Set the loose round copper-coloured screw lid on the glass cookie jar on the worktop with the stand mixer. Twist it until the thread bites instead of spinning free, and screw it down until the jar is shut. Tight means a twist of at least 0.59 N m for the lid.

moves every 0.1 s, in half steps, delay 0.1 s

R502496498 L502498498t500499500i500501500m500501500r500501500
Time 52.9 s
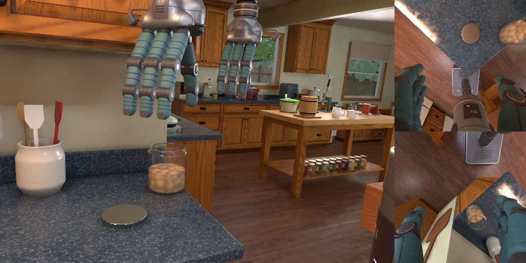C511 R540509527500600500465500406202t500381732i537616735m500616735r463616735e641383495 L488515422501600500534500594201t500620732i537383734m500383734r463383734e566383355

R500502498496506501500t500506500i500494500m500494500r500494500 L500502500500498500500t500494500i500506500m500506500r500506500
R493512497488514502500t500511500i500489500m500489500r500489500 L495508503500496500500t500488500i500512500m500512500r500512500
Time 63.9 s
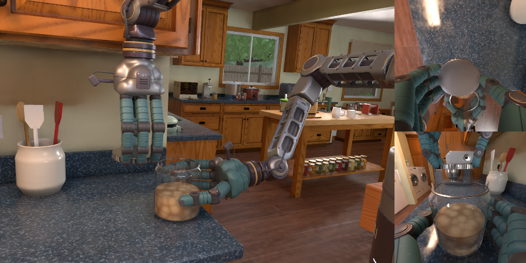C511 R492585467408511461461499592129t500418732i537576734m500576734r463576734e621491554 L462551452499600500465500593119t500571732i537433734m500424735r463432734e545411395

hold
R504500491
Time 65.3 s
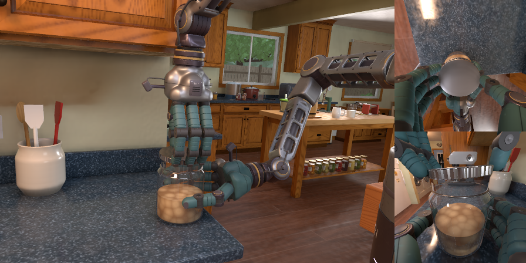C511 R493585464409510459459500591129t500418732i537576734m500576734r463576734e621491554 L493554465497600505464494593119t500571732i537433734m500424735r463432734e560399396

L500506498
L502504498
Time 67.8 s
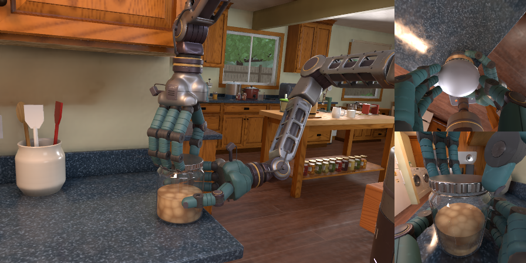C511 R493585464409510460459500591129t500418732i537575734m500575734r463576734e621491554 L494558465500600500557500582118t500570731i537433735m500424734r463431734e549405392

L504504497500612500500
L504506497500612500500e456526466
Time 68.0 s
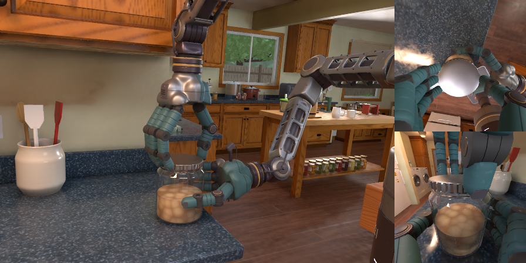C511 R493585464409510460459500591129t500418732i537575734m500575734r463576734e621491554 L494558465500600500585500553118t500570731i537433735m500424734r463432734e546407389

L502506498500612500500
L502506498500612500500
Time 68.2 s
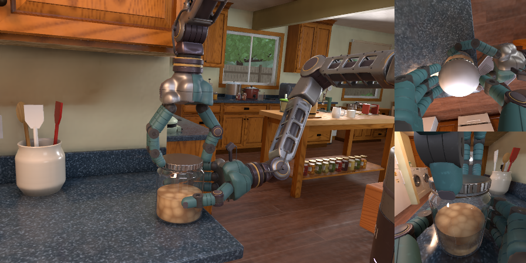C511 R493585464409510460459500591129t500418732i537575734m500575734r463576734e621491554 L494558465500600500599500514118t500570731i537433735m500424734r463432734e542408385

L501506496500612500500
L502506498500612500500
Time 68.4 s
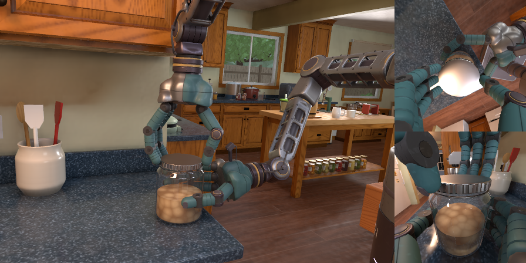C511 R493585464409510460459500591129t500418732i537575734m500576734r463576734e621491554 L494558464500600500596500474118t500571731i537433735m500424734r463432734e538410381

L502506498500610502500e464534473
L502504498500608502500
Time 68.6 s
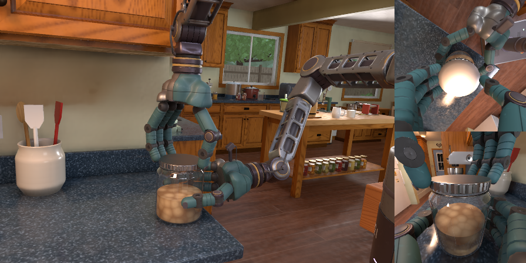C511 R493585464409510460459500591129t500418732i537575734m500575734r463576734e621491554 L494558464501600500578499437118t500571732i537433735m500424734r463432734e535413378

L502504498500606500500
L501506496500606500500
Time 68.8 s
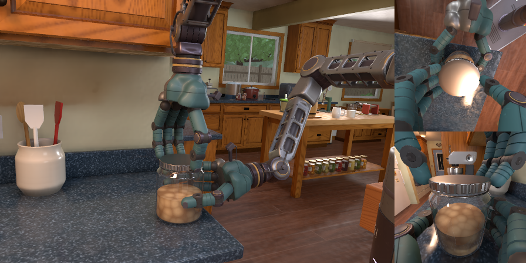C511 R493585464409510460460500591129t500418732i537575734m500576734r463576734e621491554 L494558464500600500547500412118t500571732i537434735m500424734r463432734e532416374

L499506496502606500500
L499506496502606502500
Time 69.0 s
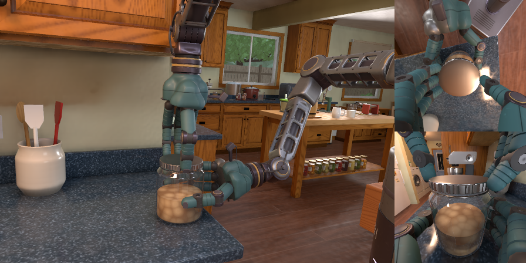C511 R493585464409510460460500591129t500418732i537575734m500576734r463576734e621491554 L494558464500600499510499401118t500571732i537434735m500425734r463433734e529418372

L500506498500606502500e467540480
L498506498500606502500
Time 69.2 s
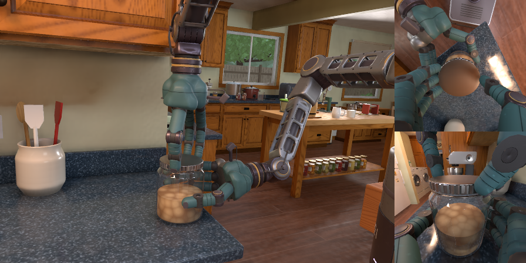C511 R493585464409510460460500591129t500418732i537575734m500576734r463576734e621491554 L493559464500600500472500404118t500571732i537434735m500425734r463433734e527421369

L497506496500602500500
L498506498500596500500m500520500r500507500
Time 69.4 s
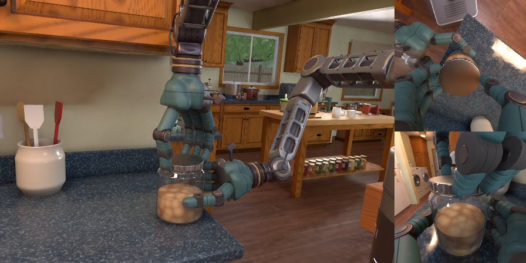C511 R493585464409510460459500591129t500418732i537575734m500575734r463576734e621491554 L493559464500600500437500422118t500571732i537434735m500425734r463433734e524424367

L498506498500580500500
L498506498500560500500
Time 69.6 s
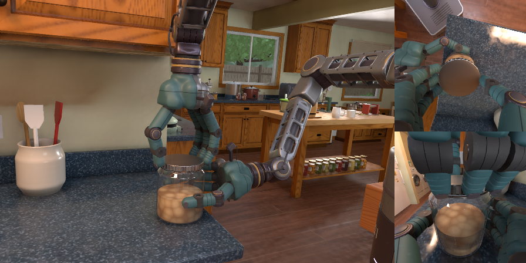C511 R493585464409510460460500592129t500418732i537575734m500575734r463575734e621491554 L493559464500600500414500448118t500571732i537433735m500425734r463433734e522427365

Rt500523500 L499506494500538500500r500505500
hold
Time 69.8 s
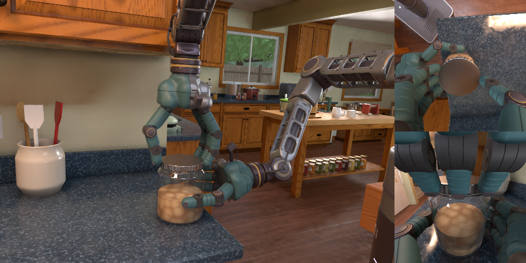C511 R493585464408510461461500592129t500418732i537575734m500575734r463575734e621492554 L493559465500600500405500468118t500571732i537432735m500425734r463435734e521429365

hold
Lt500481499m500519500
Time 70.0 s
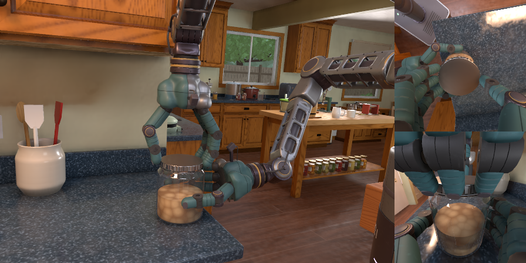C511 R493585464408510462462500592129t500418732i537575734m500575734r463575734e621492554 L493559465500600501404501473118t500571732i537432735m500425734r463435734e520429364

L501504494498502502500t500491500i500504500m500509500r500502500
L501502494498498502500t500501500i500499500m500500501r500499500
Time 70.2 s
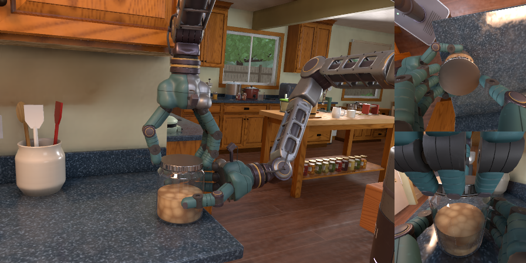C511 R493585464408510462461500592129t500418732i537575734m500575734r463575734e621492554 L493559465500600501404501473118t500571732i537432735m500425734r463435734e520429364

L501500494m500499500e494512501
L500500492500502500500t500501500i500498500m500498500r500498500e492514502
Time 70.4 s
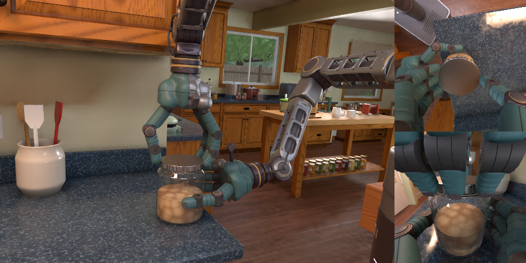C511 R493585464408510461461500592129t500418732i537575734m500575734r463575734e621492554 L493559465500600500404500471119t500572732i537431735m500424734r463434734e521429365

L500498492t500502500i500498500m500498500r500498500
L501488496t500503500i500496500m500497500r500497500
